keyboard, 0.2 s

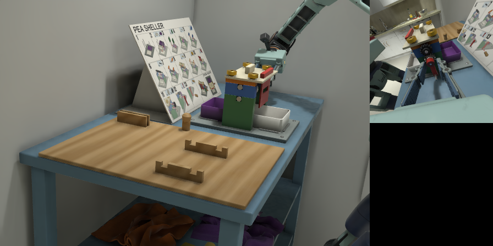R 252 306 1389, -36 36 -86, -92 5 40, 34. Base. Camera 1262, 2 31 95, 100 -6 0

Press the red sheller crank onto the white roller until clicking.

> z8
